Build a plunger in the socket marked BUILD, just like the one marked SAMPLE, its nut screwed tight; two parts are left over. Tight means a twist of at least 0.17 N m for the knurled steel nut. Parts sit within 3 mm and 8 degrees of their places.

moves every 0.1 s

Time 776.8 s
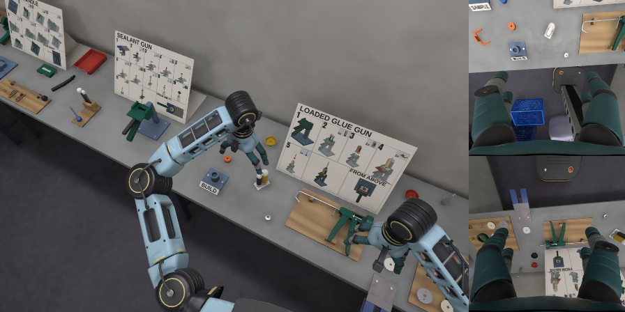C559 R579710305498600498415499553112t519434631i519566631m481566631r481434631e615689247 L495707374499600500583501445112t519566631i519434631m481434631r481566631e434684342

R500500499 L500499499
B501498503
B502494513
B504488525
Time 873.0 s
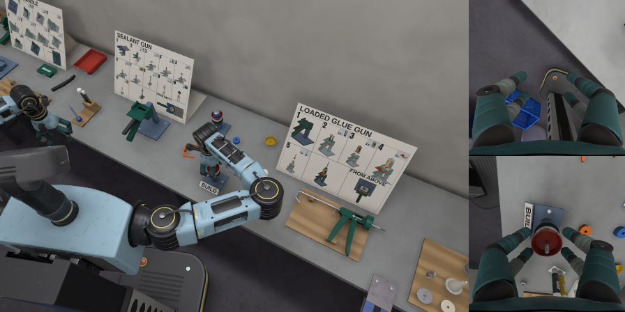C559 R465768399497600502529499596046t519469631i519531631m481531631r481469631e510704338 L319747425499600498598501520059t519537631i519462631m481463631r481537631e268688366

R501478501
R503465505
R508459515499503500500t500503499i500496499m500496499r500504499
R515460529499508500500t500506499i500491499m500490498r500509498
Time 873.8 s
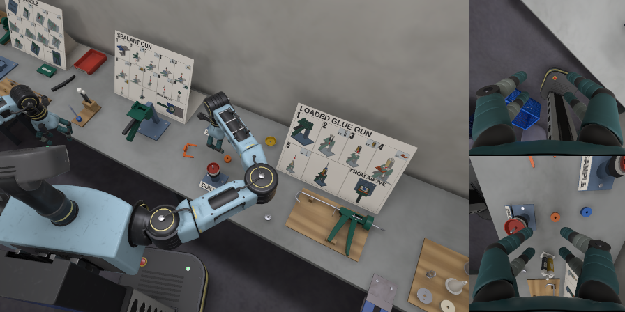C559 R475752418497600501554501584041t519472631i519528631m481528631r481472631e506700347 L319747425499600498598501520059t519537631i519462631m481463631r481537631e268688366

R526527549501531499500r500499500
R524539545501532499500
R521547540502532499500
R518552535502532498500
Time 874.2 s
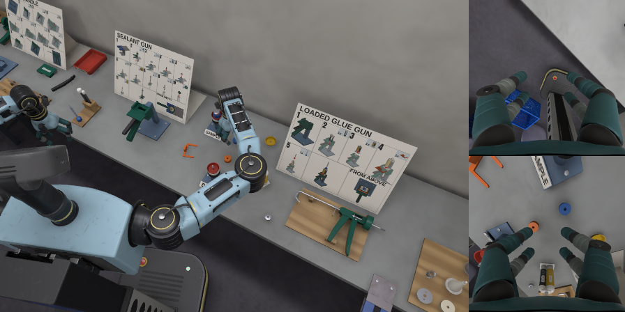C559 R483765433498600501580501560041t519471631i519529631m481529631r481471631e500704358 L319747425499600499598501520059t519537631i519462631m481463631r481537631e268688366

R515553528502531498500
R511549519502530498500
R507541511502526499500
R503531505502521499500e489510508
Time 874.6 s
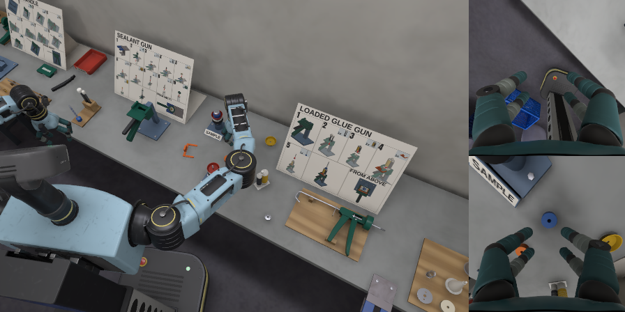C559 R487780440499600502595500530041t519471631i519529631m481529631r481471631e492711365 L319747425499600498598501520059t519537631i519462631m481463631r481537631e268688366

R502520501501514499500
R501511500
hold
hold
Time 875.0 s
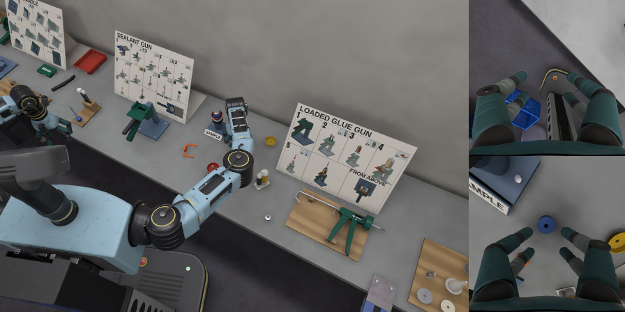C559 R487784440500600502598499522041t519471631i519529631m481529631r481471631e491712366 L319747425500600498598501520059t519537631i519462631m481463631r481537631e268688366

R500500499501500500500
hold
hold
R500503499
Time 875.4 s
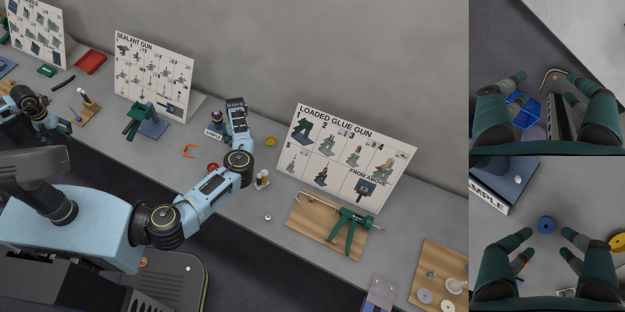C559 R487784440500600503598499522041t519471631i519529631m481529631r481471631e491712366 L319747425500600498598501520059t519537631i519462631m481463631r481537631e268688366

R499507500
R499511500
R499513500
R500511500
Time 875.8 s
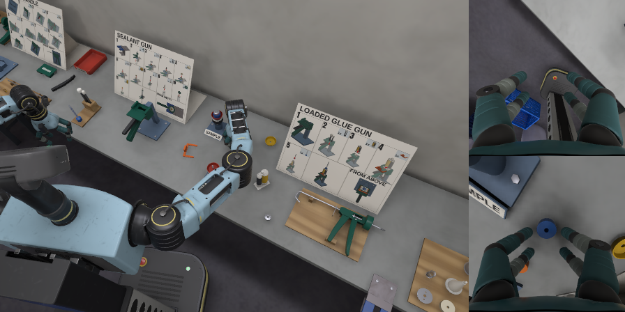C559 R487788441500600503598499522041t519471631i519529631m481529631r481471631e490714367 L319747425500600498598501520059t519537631i519462631m481463631r481537631e268688366

R500508500
R500504499
hold
hold
Rt500506500i500494500m500494500r500506500
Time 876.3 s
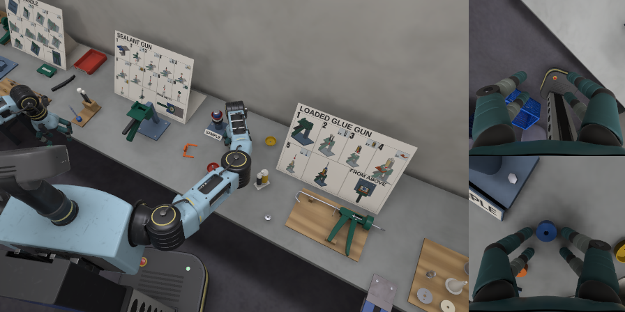C559 R487789441500600503598499522041t519471631i519529631m481529631r481471631e489715367 L319747425500600498598501520059t519537631i519462631m481463631r481537631e268688366

Rt500502500i500497500m500497500r500502500
Rt500505499i500491498m500491498r500508498
Rt500505500i500494500m500494500r500505500
hold
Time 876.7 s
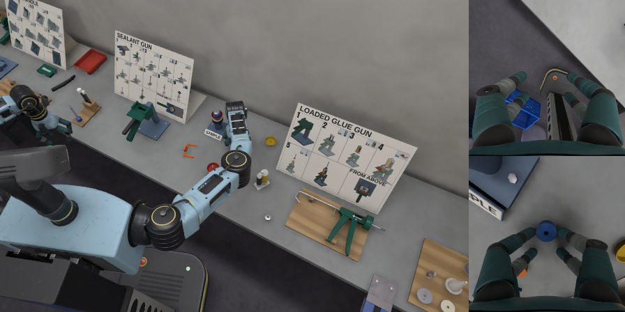C559 R487789441500600503598499522031t519476631i519523631m481523631r481476631e489715367 L319747425500600498598501520059t519537631i519462631m481463631r481537631e268688366

Rt500504501i500496501m500496501r500503501
R500500499t499500500i500499500m500499500
Rt500504498i500493497m500494498r500506498
Rt500508497i500486495m500489496r500511496
Rt500511496i500483493m500485494r500515494
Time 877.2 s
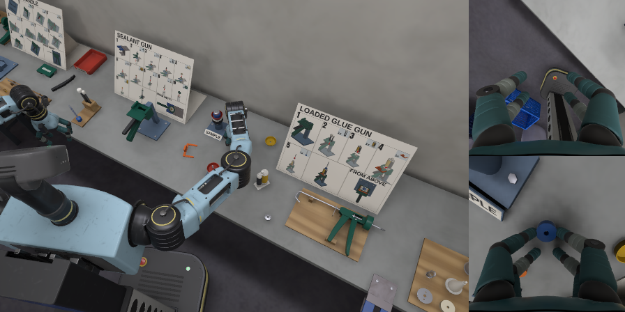C559 R487789441500600503598499522025t519479631i519520631m481515630r481484630e489715367 L319747425500600498598501520059t519537631i519462631m481463631r481537631e268688366

Rr500511496
Rt500512496i500483494r500507497
Rt500511497m500497499r500503499
R500498499
R500495499
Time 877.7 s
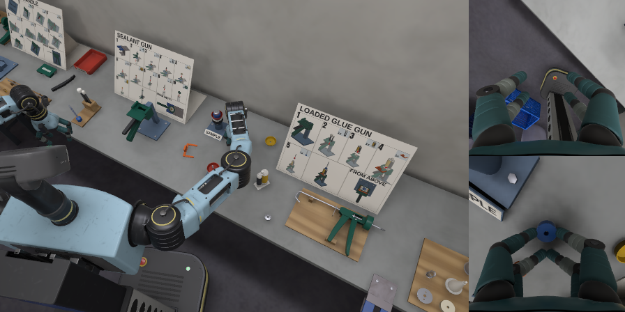C559 R487789441500600503598499522024t519479630i519520631m481506626r481493626e489715367 L319747425500600498598501520059t519537631i519462631m481463631r481537631e268688366

R501490498
R500485498
R500478497500498500500
R500471496500494500500
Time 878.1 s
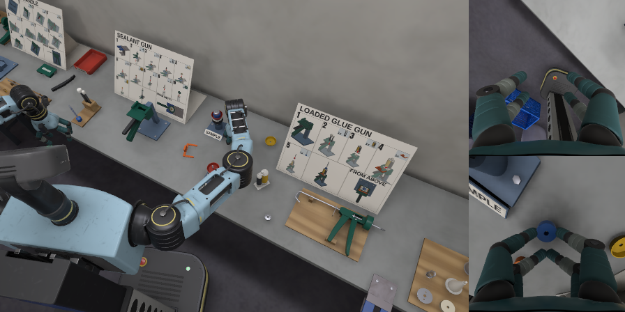C559 R487786441500600503598499522024t519479630i519520631m481506626r481493627e491713366 L319747425500600498598501520059t519537631i519462631m481463631r481537631e268688366

R499467493500489500500
R497465490500484500500
R496466486500479500500
R495467483499477500500
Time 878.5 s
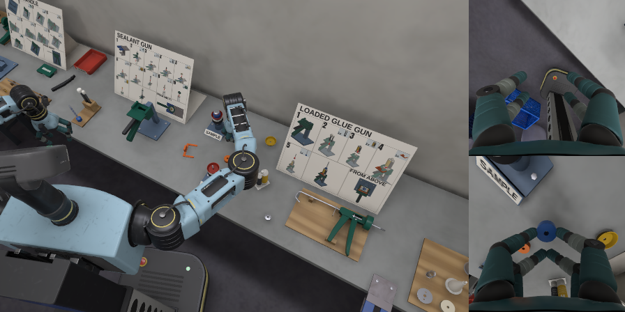C559 R486774438500600503593499538024t519479630i519520631m481506626r481493627e495709362 L319747425500600498598501520059t519537631i519462631m481463631r481537631e268688366

R494470480499476500500
R492472477499476501500e515486485
R491475474499476501500
R490478472499476501500
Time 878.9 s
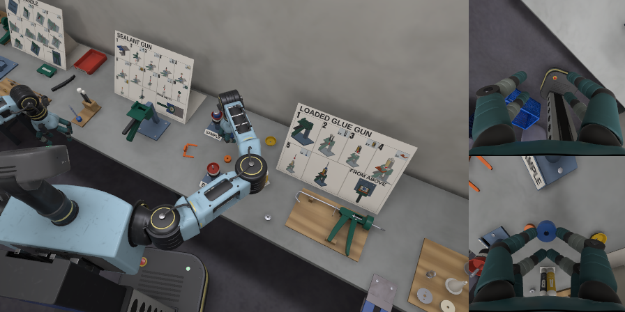C559 R483765431499600503579499561024t519479630i519520631m481506626r481493627e501704357 L319747425500600498598501520059t519537631i519462631m481463631r481537631e268688366

R489480470499476500500
R489482469499476500500
R488484468499475500500
R488486468499475501500
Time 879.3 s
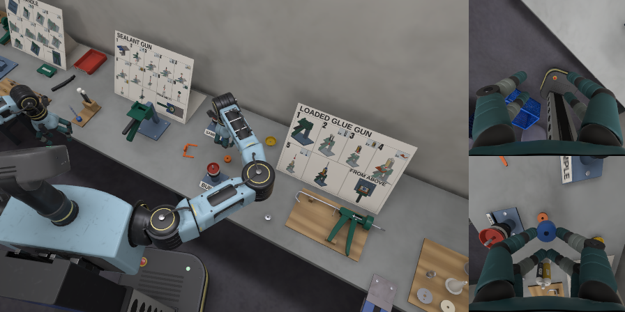C559 R479759421499600503559498581024t519479630i519520631m481506626r481493627e505702350 L319747425500600498598501520059t519537631i519462631m481463631r481537631e268688366

R488488467499475501500
R488488466499476501500
R489489466499476500500
R488490466499477500500
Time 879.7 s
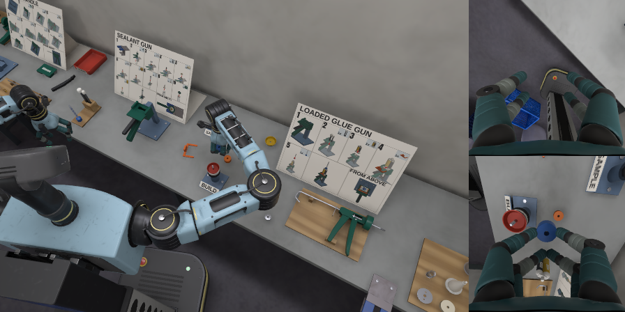C559 R475755411498600502534499594024t519479630i519520631m481506626r481493627e509701342 L319747425500600498598501520059t519537631i519462631m481463631r481537631e268688366

R488494465499480500500
R488498465499484501500
R490505471499489501500
R493512481
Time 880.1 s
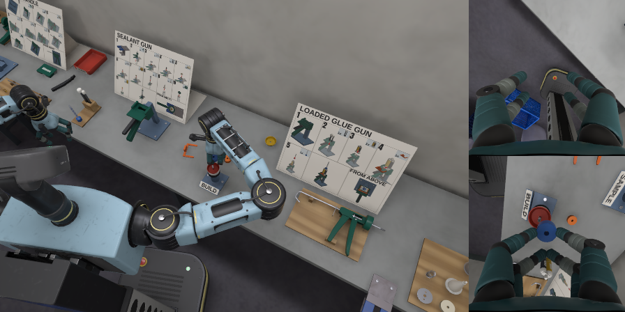C559 R471754400498600502515499599024t519479630i519520631m481506626r481493627e511700335 L319747425500600498598501520059t519537631i519462631m481463631r481537631e268688366

R496516490
R499515496
R500510498
hold
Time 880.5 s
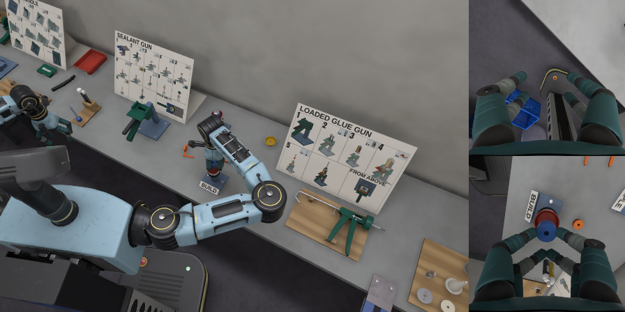C559 R470758398497600501513500599024t519479630i519520631m481506626r481493627e511702334 L319747425499600498598501520059t519537631i519462631m481463631r481537631e268688366

hold
R500500499
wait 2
R499500500
R499501500
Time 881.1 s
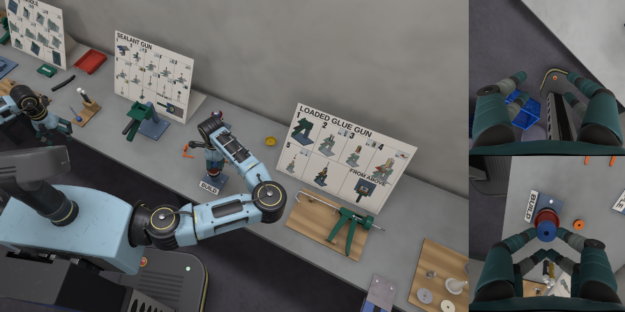C559 R470759398497600501513500599024t519479630i519520631m481506626r481493627e511702334 L319747425499600498598501520059t519537631i519462631m481463631r481537631e268688366

R499503500
R499505499
R499506499
R500506499i499483494
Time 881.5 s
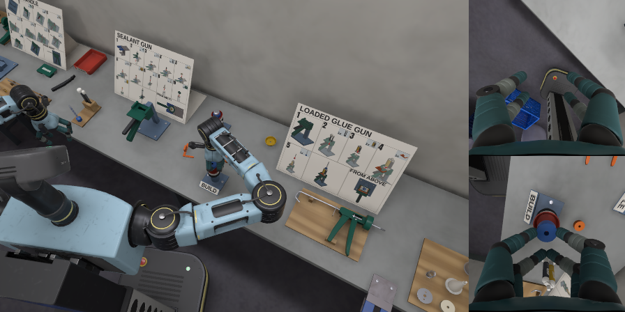C559 R469761398497600501513500599024t519479630i519520631m481506626r481493627e511702335 L319747425499600498598501520059t519537631i519462631m481463631r481537631e268688366

R500506499i499483494
R500506498i499483494
R500506498i499483494
R500506499i499483494
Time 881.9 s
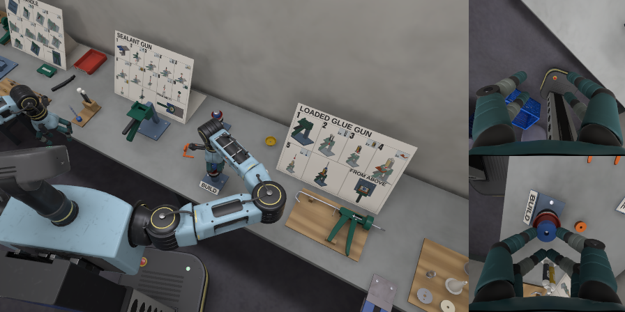C559 R469763398497600501513500599024t519479630i519520631m481506626r481493627e511703335 L319747425499600498598501520059t519537631i519462631m481463631r481537631e268688366

R500506499i499483494
R500506499i499483494
R500505499i499483494
Ri498483494
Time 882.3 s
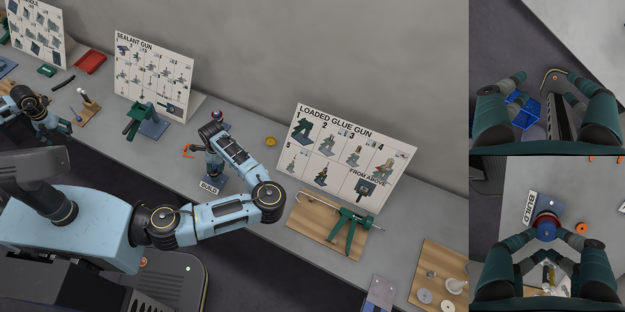C559 R469765398497600501513500599024t519479630i519520631m481506626r481493627e511703335 L319747425499600498598501520059t519537631i519462631m481463631r481537631e268688366

Ri498483494
Ri498483494
R500500499i498483494
Ri498483494
Rt500508498i499487496
Rt500503499i500496499m500499500r500501500
Rt500499500i500501500m500501500r500499500
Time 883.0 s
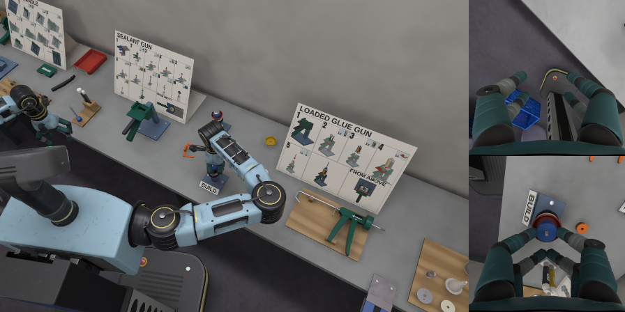C559 R469765398497600501513500599025t519479631i519520631m481506626r481493627e511703335 L319747425499600498598501520059t519537631i519462631m481463631r481537631e268688366

Rt500497500i500503500m500503500r500497500
Rt500495500i500505500m500505500r500495500
Rt500493500i500507500m500514503r500487503
Rt500496500i500504500m500515503r500486503
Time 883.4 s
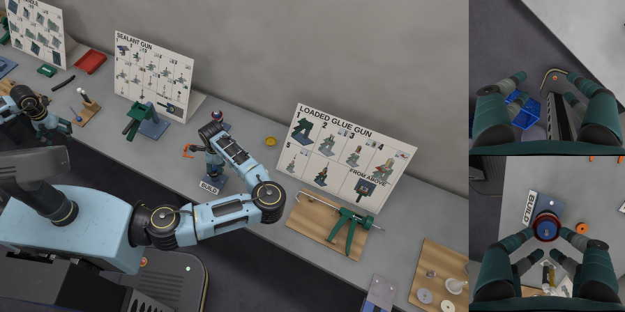C559 R469765398497600501513500599037t519473631i519526631m481515628r481485628e511703335 L319747425499600498598501520059t519537631i519462631m481463631r481537631e268688366

Rt500499500m500514503r500487503
Rm500509502r500491502
hold
Rm500503501
hold
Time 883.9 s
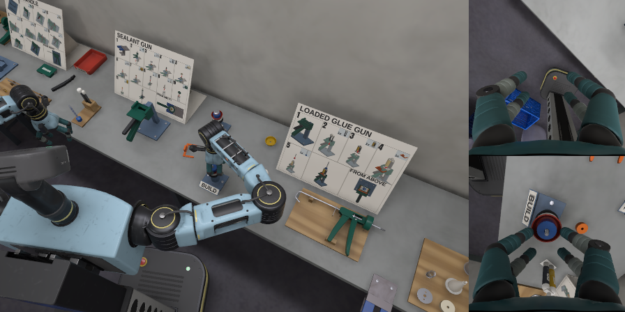C559 R469765398497600501513500599038t519473631i519527631m481526631r481474631e511703335 L319747425499600498598501520059t519537631i519462631m481463631r481537631e268688366

R500499499
R500493499
R502487498
R509482492
R519480485500499500500
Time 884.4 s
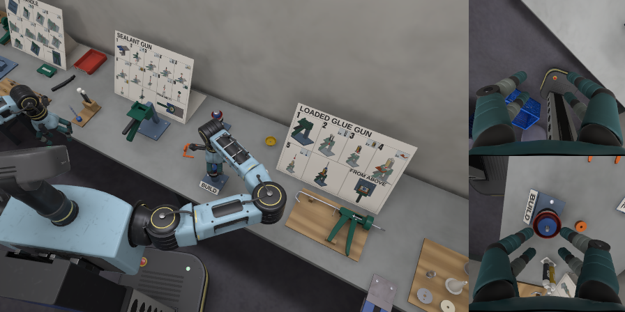C559 R470762397497600501513500599038t519473631i519527631m481526631r481474631e511703334 L319747425500600498598501520059t519537631i519462631m481463631r481537631e268688366

R531485477500493500500
R540492471500485500500
R544499468500474500500
R546503467500465499500
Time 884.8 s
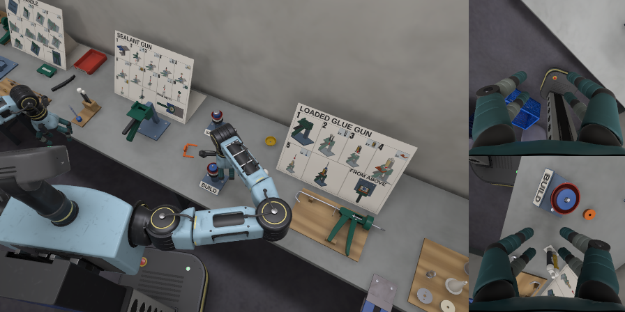C559 R480758390497600501502499600038t519473631i519527631m481527631r481474631e514700319 L319747425500600498598501520059t519537631i519462631m481463631r481537631e268688366

R546506466500459499500
R545508466500457499500
R544510466499456500500e495495456 Le500501501
R544514466499456499500
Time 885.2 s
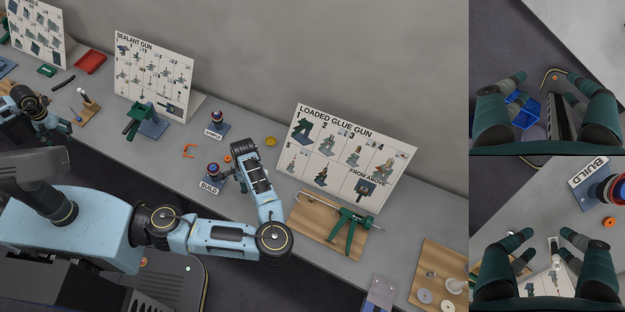C559 R497761377497600500452499588038t519473631i519527631m481527631r481474631e512697303 L319747425500600498598501520059t519537631i519462631m481463631r481537631e269688367

R542519468500455500500
R540525470500455499500
R536532474500455499500
R531537477500455499500
